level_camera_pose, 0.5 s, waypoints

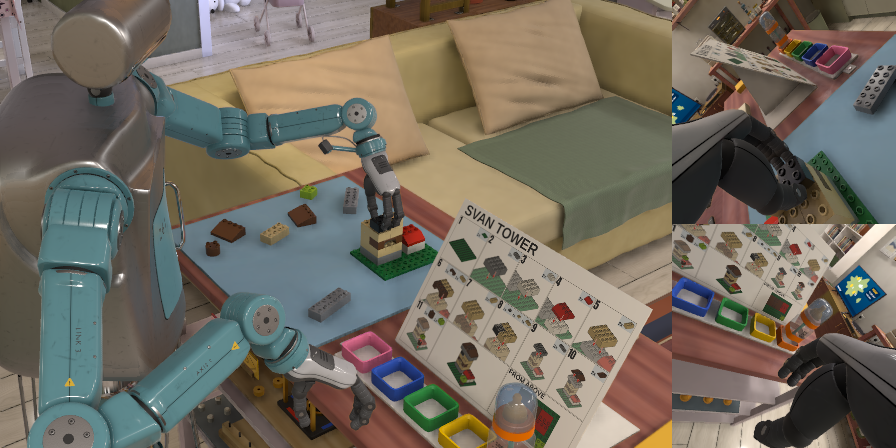R -4 904 998, 0 100 0, 100 0 8, 57, tips 15 10 124, 21 83 125, 4 83 125. L 99 935 1632, 1 100 1, -56 0 83, 26, tips 15 -25 124, 21 -66 125, 5 -67 125. Base. Camera 1852, 0 50 87, 100 -1 0
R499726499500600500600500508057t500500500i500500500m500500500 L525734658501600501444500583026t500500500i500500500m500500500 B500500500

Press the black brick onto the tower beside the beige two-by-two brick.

Rt500499500 L525734658501600501444500583011t502480495i500512496m499506498
